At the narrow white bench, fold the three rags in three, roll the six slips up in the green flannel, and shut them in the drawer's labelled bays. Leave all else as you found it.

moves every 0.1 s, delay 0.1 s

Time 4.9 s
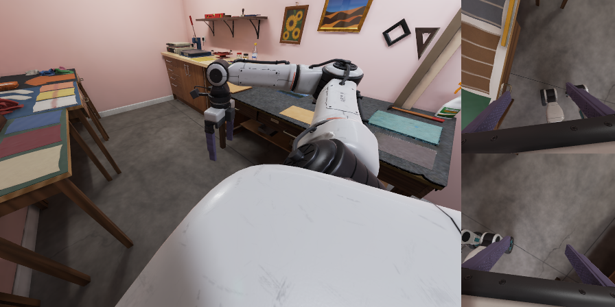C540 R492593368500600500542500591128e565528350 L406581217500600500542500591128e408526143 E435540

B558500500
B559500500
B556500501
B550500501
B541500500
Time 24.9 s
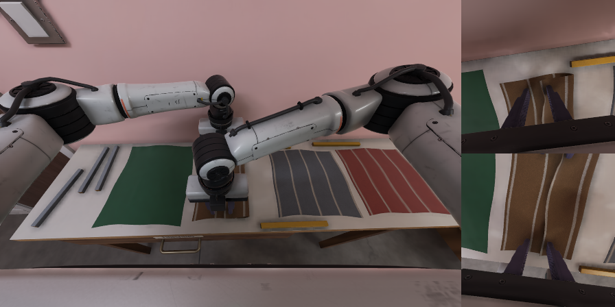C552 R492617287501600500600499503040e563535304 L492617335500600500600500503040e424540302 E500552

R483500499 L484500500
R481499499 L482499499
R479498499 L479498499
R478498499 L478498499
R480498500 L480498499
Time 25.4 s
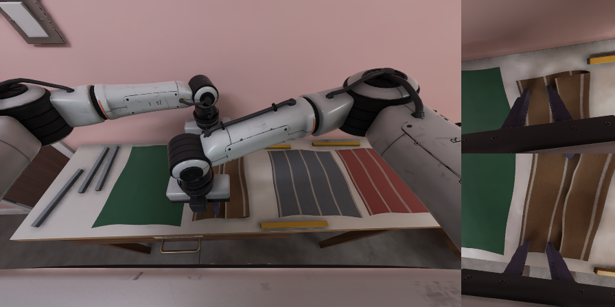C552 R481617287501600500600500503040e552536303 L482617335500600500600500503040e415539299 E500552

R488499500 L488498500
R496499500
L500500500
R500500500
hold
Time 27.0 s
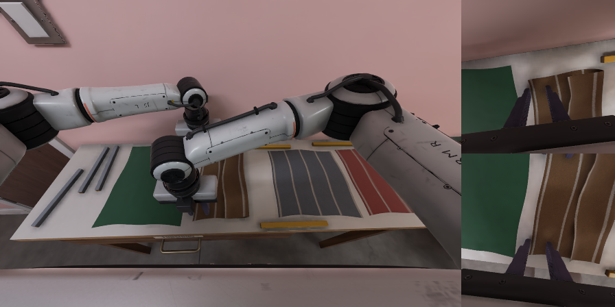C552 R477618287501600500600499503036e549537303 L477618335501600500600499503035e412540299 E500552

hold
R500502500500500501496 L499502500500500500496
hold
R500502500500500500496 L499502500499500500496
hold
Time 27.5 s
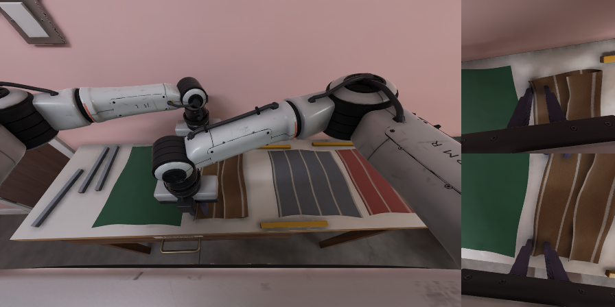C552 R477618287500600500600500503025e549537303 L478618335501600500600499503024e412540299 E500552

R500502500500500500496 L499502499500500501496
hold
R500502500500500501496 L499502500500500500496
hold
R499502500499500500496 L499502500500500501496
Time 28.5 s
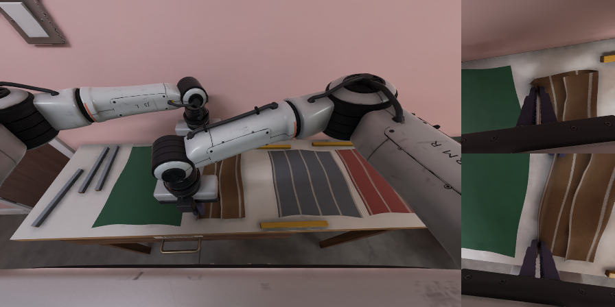C552 R477618287500600500600500503003e549537303 L477618335501600500600499503003e412540299 E500552

R500502500500500500497 L500502500500500501497
hold
hold
R500502500500500500505 L499502500500499500505
hold
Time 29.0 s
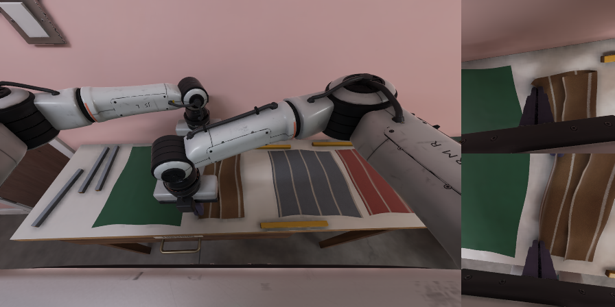C552 R477618287500600500600500503003e549537303 L478618335500600500600500503003e413540299 E500552

hold
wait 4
R502493500500500504500 L501493500499500503500
R505484500500500507500e522490503 L504484500499500507500
R508481501500500508500 L509480500500500508500
R511482500499500508500 L511483500500500508500
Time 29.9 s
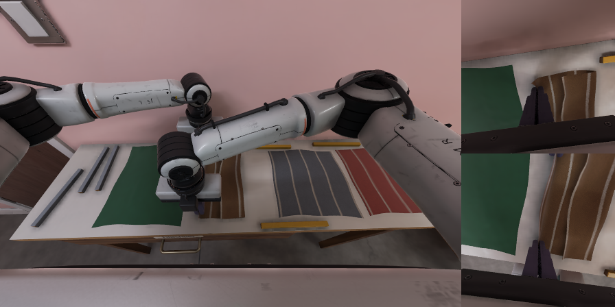C552 R478614287495600500600505503003e554535303 L478614335495600500600505503003e416538300 E500552

R514485500499500508500 L513486501500500508500
R517488501499500507500 L517488501500501508500
R519492501500500507500 L520491500500500508500
R520495500500500507500 L521494500500500508500
R521499500499500508500 L521499501500500508500
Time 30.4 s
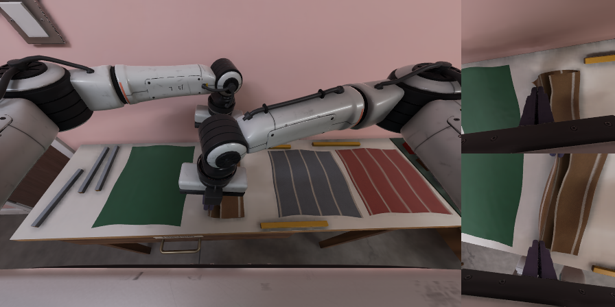C552 R487607287479598500598521503003e577534302 L488607335479598499598521503003e437533304 E500552

R521503501499500508500 L520503502500500507500
R520507501500500507500 L520507501500500507500
R518510501500500507500 L519510501500500508500
R516513500499500507500 L516513500500501508500
R514514500499500507500 L513513500501501507500
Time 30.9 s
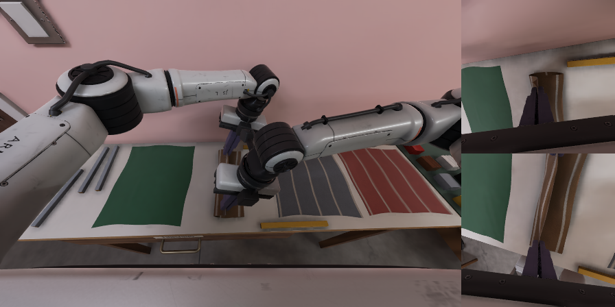C552 R497609287466594499594534503003e595539296 L498609336466594498594534503003e455535303 E500552

R508508500500500505500 L507508501501500504500
hold
hold
hold
R500501500
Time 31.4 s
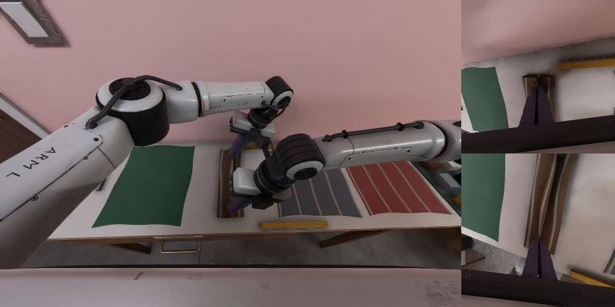C552 R501613287459591499591541503003e603543290 L501613336460591499591540503003e464538300 E500552

R500501500500500500533 L500500500500500500533
hold
hold
hold
hold
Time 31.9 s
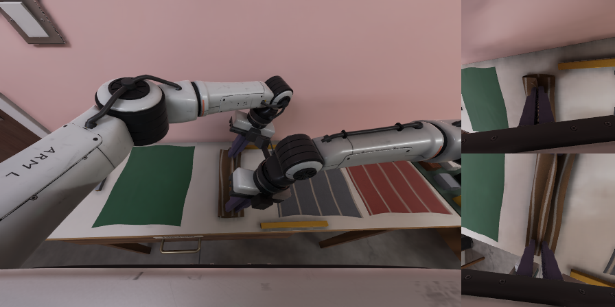C552 R501613287459591499591541503035e603543291 L501613336460592499591540503024e464537300 E500552

hold
hold
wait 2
R501503500500500492500 L502503500500500493500
R503505500500500484500e466487521 L503506500500500485500
R502506501501500482500e459483522 L502506501500500481500
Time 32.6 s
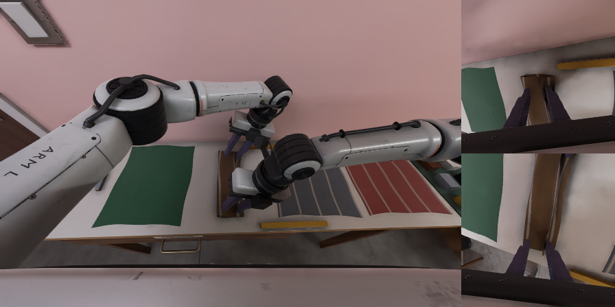C552 R501614287467594498594533503036e595541295 L501614336466594499594534503036e456537302 E500552

R504506501501500482500e459487518 L504506500500500481500
R505505500501500482500 L505505500501500482500
R505504500501500483500 L505504500501500483500
R509503500500500489500 L508503500500500489500
R514501501 L514501501
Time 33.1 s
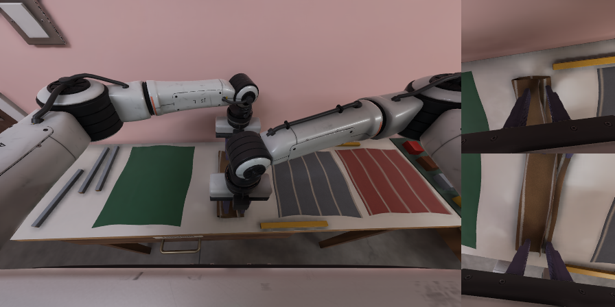C552 R504617287499600500600501503036e578536302 L504617336499600500600501503036e438540304 E500552

R517500501 L518500500
R516500500 L517500500
R515500500 L515500501
R515500501 L515501501
R516500501 L516501500
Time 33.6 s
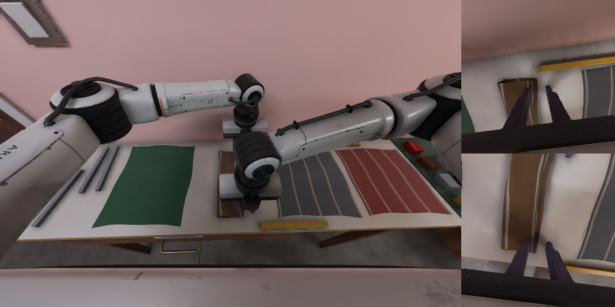C552 R513617288500600500600500503036e586536299 L513617336500600500600500503036e447541303 E500552

R515499500 L515499500
R513491499 L512490497
R512482498 L508482493
R511478498 L507478491
R512479498e513484493 L506478492
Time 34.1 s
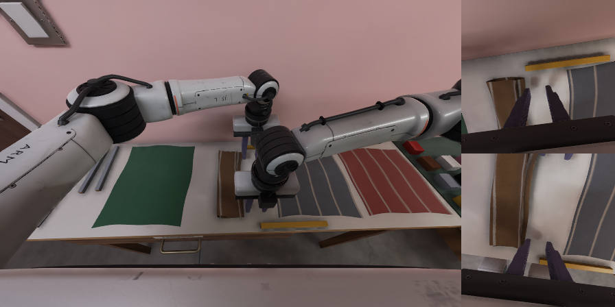C552 R519613287500600500600500503036e593533297 L519613334500600500600500503036e451539303 E500552

R518480496 L502480490
R525480494 L497480487
R528480493 L494480485
R526482494 L495482486
R516490496 L497489492
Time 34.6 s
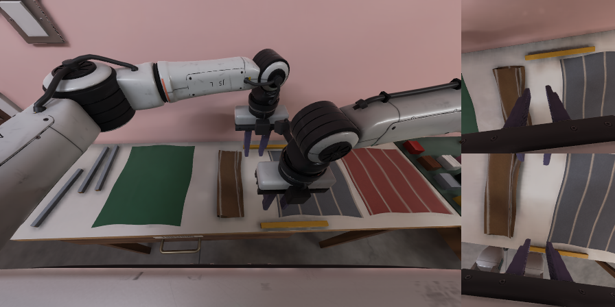C552 R532600285500600500600500503036e609525287 L519600327500600501600500503036e447532304 E500552

R505497499
hold
hold
B499500500
B491500500
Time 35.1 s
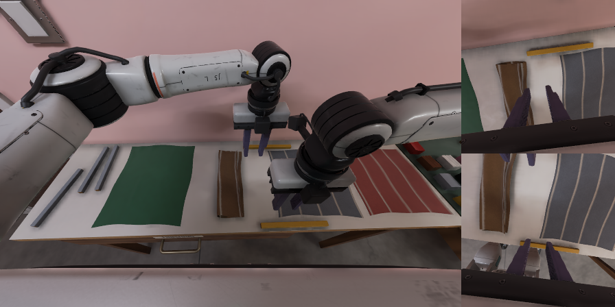C552 R535598284500600500600500503036e610524286 L518598326500600500600500503036e447531303 E500552

B476500500
B461500500
B451500500
B448500500
B451500499
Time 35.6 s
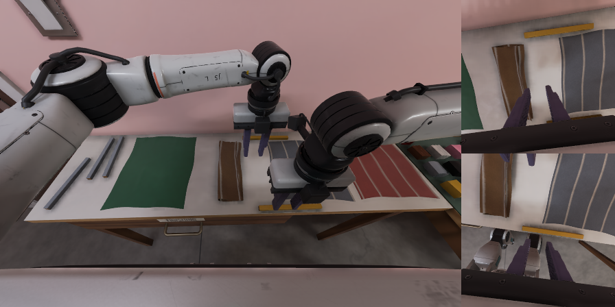C552 R535598284500600500600500503036e609525286 L518598326500600500600500503036e447531304 E500552

B461500499
B475500500
hold
B500500496
B502500489
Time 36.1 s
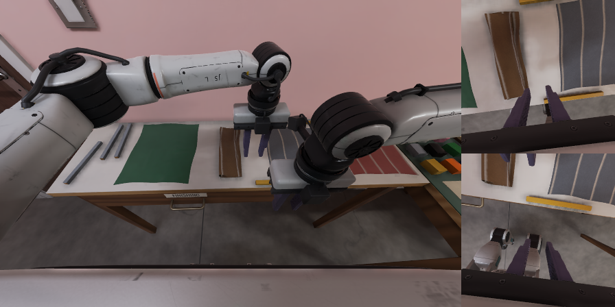C552 R535598284500600500600500503036e610525286 L519598326500600500600500503036e447531304 E500552

B501500481
B500500474
R501500500 B499500467
L501500500 B499500460
B500500454
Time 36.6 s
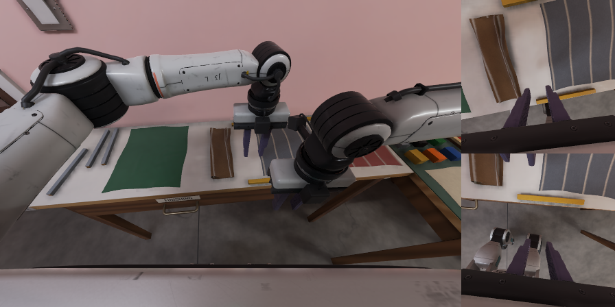C552 R535598284500600500600500503036e610524286 L519598326500600500600500503036e447531303 E500552

B500500448
B500500443
B500500438
B500500433
R501500500 B500500428
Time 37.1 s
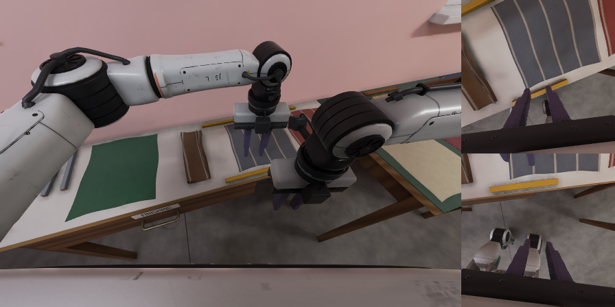C552 R535598284500600500600500503036e612525283 L519598326500600500600500503036e449531305 E500552

L501500500 B500500425
B500500423
B500500421
B500500419
B500500418
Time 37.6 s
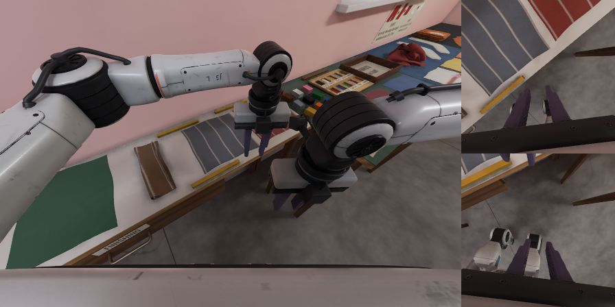C552 R535598284500600500600500503036e610525285 L519598326500600500600500503036e447531303 E500552

B500500418
B500500418
B500500419
B500500421
B500500424
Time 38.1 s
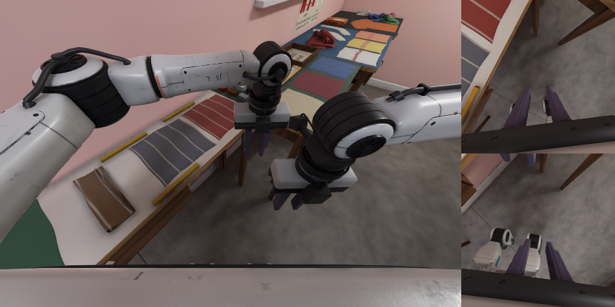C552 R535598284500600500600500503036e612525282 L519598326500600500600500503036e450531305 E500552

B500500427
B500500431
B500500435
B500500440
B500500445
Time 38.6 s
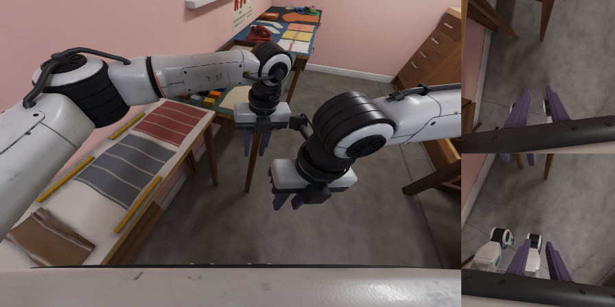C552 R535598284500600500600500503036e612525283 L519598326500600500600500503036e449531305 E500552

L499500500 B500500451
R499500500 B500500457
B500500463
B500500470
B500500478
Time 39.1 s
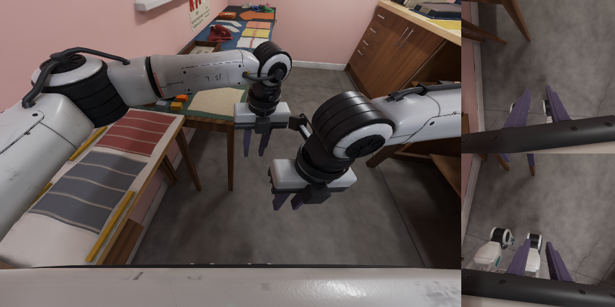C552 R535598284500600500600500503036e610525284 L519598326500600500600500503036e448531304 E500552

B500500485
L499500500 B500500492
B503500498
B511500500
B522500500
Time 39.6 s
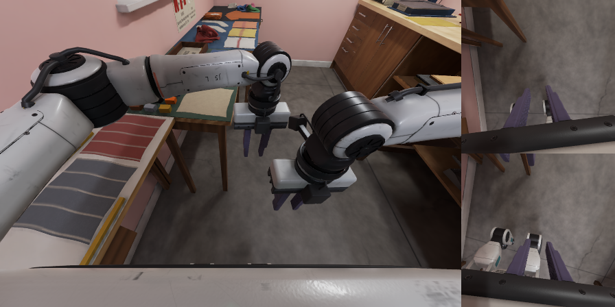C552 R535598284500600500600500503036e610525286 L519598326500600500600500503036e447531304 E500552

B534500500
B544500500
B553500500
B559500500
B562500500
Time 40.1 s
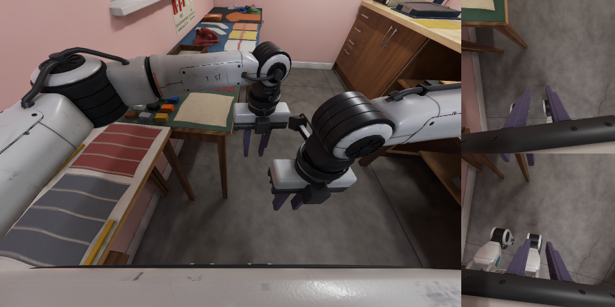C552 R535598284500600500600500503036e610525289 L519598326500600500600500503036e447531307 E500552

B564500500
B564500500
B561500500
B555500500
B548500500
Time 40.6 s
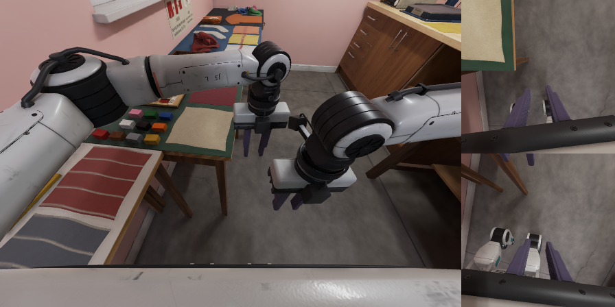C552 R535598284500600500600500503036e610524288 L518598326500600500600500503036e447531306 E500552

B540500500
B530500500
B519500500
hold
B501500503
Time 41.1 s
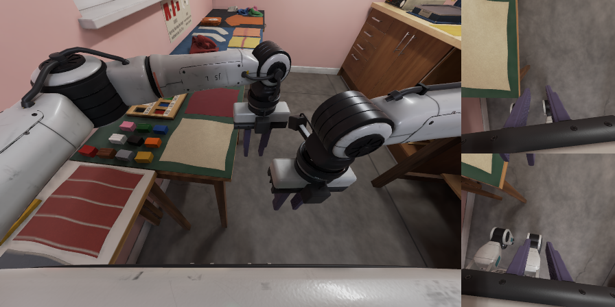C552 R535598284500600499600500503036e610524285 L518598326500600500600500503036e447531303 E500552

B500500509
B502500517
B503500524
R499500500 L499500501 B505500531
R499500500 B505500537
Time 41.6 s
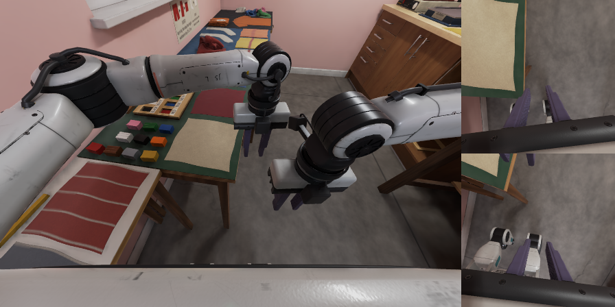C552 R535598284500600500600500503036e610525285 L519598326500600500600500503036e447531303 E500552

B506500543
L499500500 B507500549
B507500554
B507500559
B508501564
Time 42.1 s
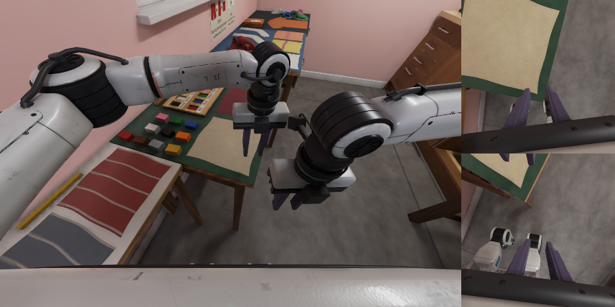C552 R535598284500600500600500503036e609525286 L518598326500600500600500503036e446531303 E500552

B509501569
R499500501 L499500500 B510501572
B510500575
B510500578
B510501580
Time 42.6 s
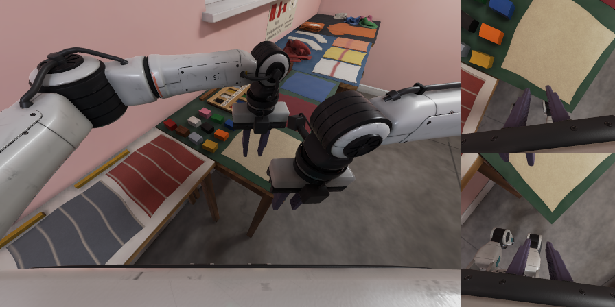C552 R534598284500600500600500503036e609525286 L518598326500600500600500503036e446531304 E500552

B510501582
B510501583
B511501583
B511501582
B511501581
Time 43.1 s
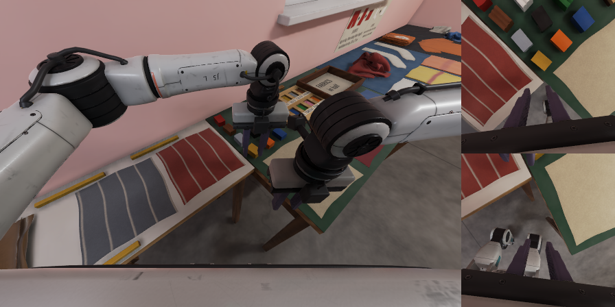C552 R534598284500600500600500503036e609525286 L518598326500600500600500503036e446531304 E500552

B510501580
B510501578
B509500575
B509500572
B509501569
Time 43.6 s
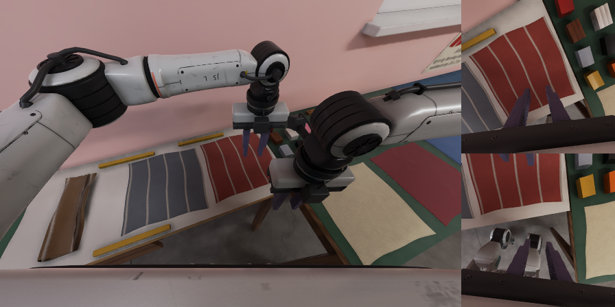C552 R534598284500600500600500503036e609525286 L518598326500600500600500503036e446531303 E500552

B509501565
B508500560
B507500554
B506500549
B505500543
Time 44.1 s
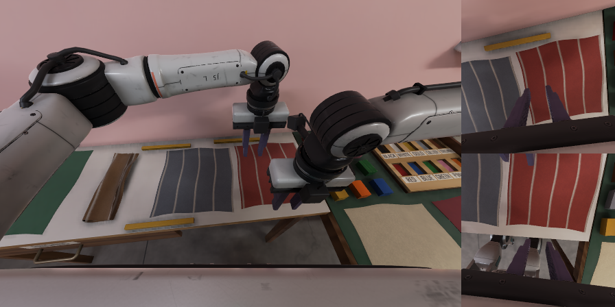C552 R534598284500600500600500503036e608525288 L518598326500600500600500503036e444531303 E500552

B505500537
R501500499 L501500500 B504501531
B503500524
B502500517
L501500499 B501500510
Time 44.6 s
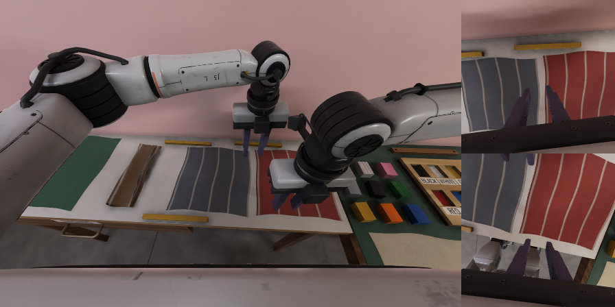C552 R535598284500600500600500503036e609525286 L518598326500600500600500503036e446531303 E500552

hold
hold
R498501500500500500504 L500501501500500500504
R489508503500501500500 L500508506500501500500
R479515506500503500500 L499516511500503500500
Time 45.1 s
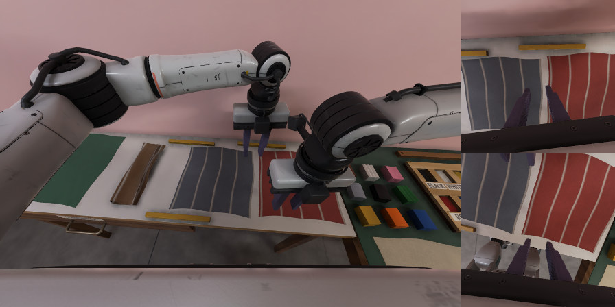C552 R534599284500600500600500503037e607525288 L518598327500600500600500503036e447532304 E500552

R475519507500503500500 L499519513500503500500
R474519506500503500500 L500518513500503500500
R474518506501503500500 L501518512500503500500
R474518507501503501500 L500518513501503500500
R475518507500503501500 L500519513501504500500
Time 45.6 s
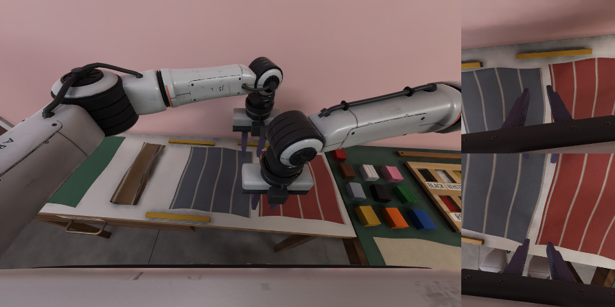C552 R520609288501600500600499497040e592531297 L518609333500600500600500497040e450537303 E500552

R477517506500503501500 L500517512
R485513503501502501500 L500513507500502500500
R495508501 L500508502
R500506500 L500505500
R501505500500500500500 L500505500
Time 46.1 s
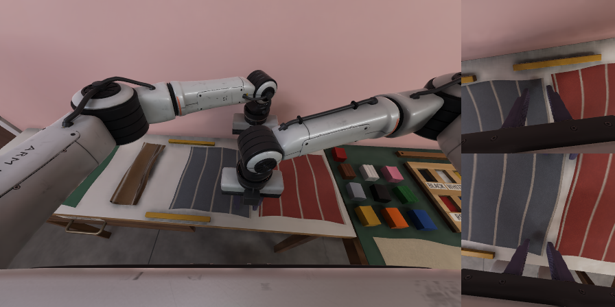C552 R512616290500600500600500493040e585536300 L518616337500600500600500493040e452541303 E500552

R500505500 L499506500
R500505500 L500505500
R500503500 L500503500
hold
hold
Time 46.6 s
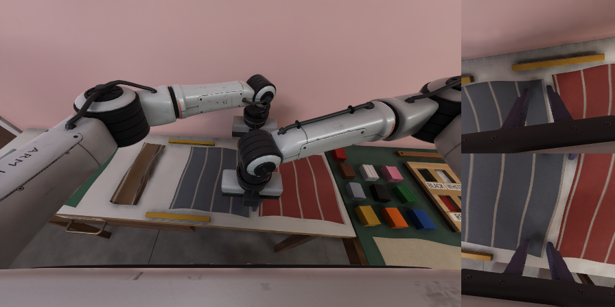C552 R512618290500600500600500493040e585537300 L518618338500600500600500493040e452542303 E500552

R500502500500500500496 L500502500500500500496
hold
L500502500500500500496
R501502500500500499496
hold
R502502500500500499496 L501502500500500499496
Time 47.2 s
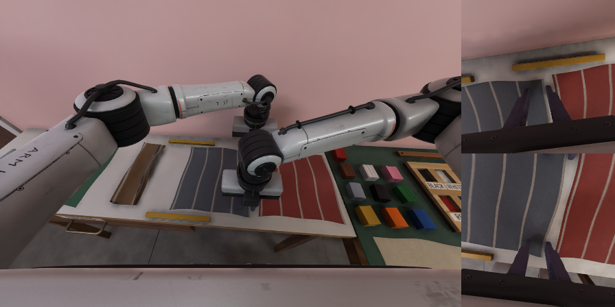C552 R512618290499600500600501493032e585537300 L518618338499600501600501493036e452541303 E500552

Re499496501
R501502500500500499496 L501502500499500500496
hold
R502503500499500499496 L501502500500500499496
hold
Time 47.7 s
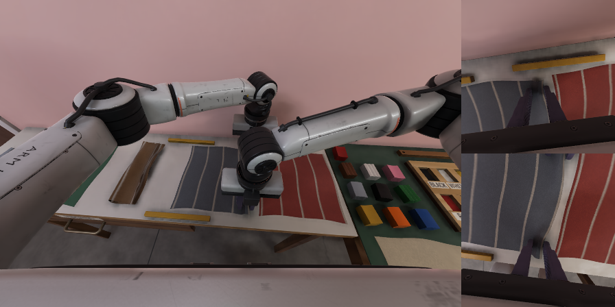C552 R512616290500600501600500493025e585534300 L518616338499600500600501493028e453541303 E500552

R501502500500500499496 L500502500500500500496
hold
R501503500500500500496 L500502500499500500496
hold
R502502500500500499497 L501502500500500499496
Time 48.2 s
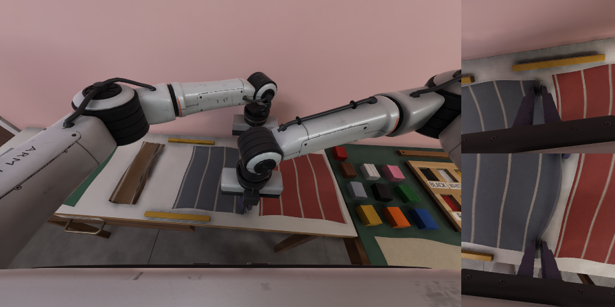C552 R512616290499600500600501493013e585534300 L518616338499600500600501493017e452541303 E500552

hold
R501503500500500499497 L500502500500500500497
hold
R502503499500500500497 L501502500500500500497
R501503500
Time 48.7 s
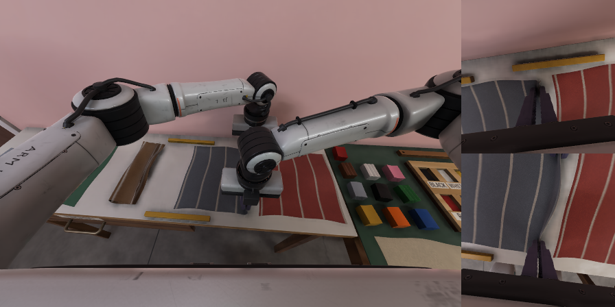C552 R512616290500600500600500493004e585534300 L518616338500600501600500493010e452541303 E500552

L500502500499500500497
hold
hold
R501503500500500499505
hold
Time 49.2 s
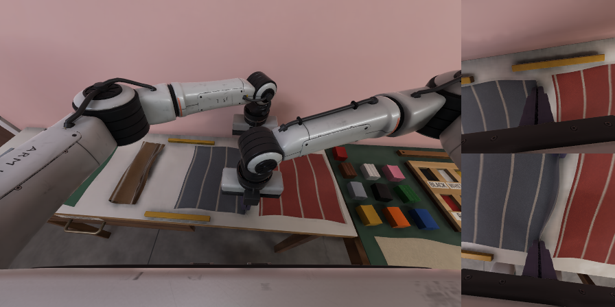C552 R512616290499600500600501493003e585534300 L518616338500600500600500493003e452541303 E500552

L500502500500500500505
hold
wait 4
R499493500500500496500 L498493500500500496500
R497485500499500493500 L496484500499500493500
R492481500499500492500 L491480501499499492500
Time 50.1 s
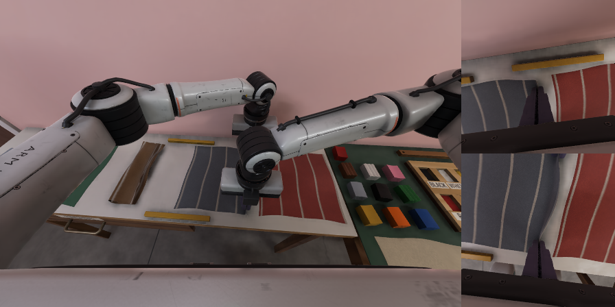C552 R511615290502600500600498493003e583533300 L518615337502600500600498493003e450540303 E500552

R489482501499500492500e469483506 L489482501499500492500
R486485502500500492500e466485505 L486486502499500492500
R484489502500500492500 L484489502499500492500
R481492502499500493500 L481493501499500492500
R479495502499500493500 L480494502500500493500
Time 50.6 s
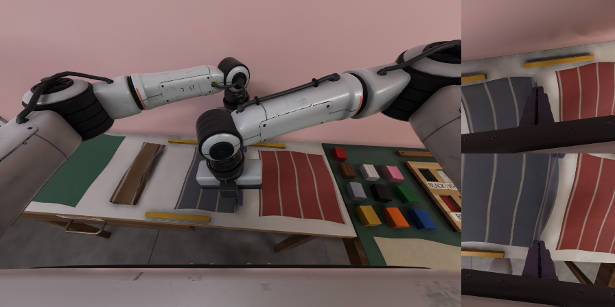C552 R505607291517598499598483493003e567527303 L511607338517599499598483493003e434539303 E500552

R479500502500499492500 L479499502499500493500
R480503502500499492500 L479503502499500492500
R481507502500500493500 L481508502499500492500
R482510502500500493500 L482511502499500492500
R484513502500500493500 L484513502499500492500
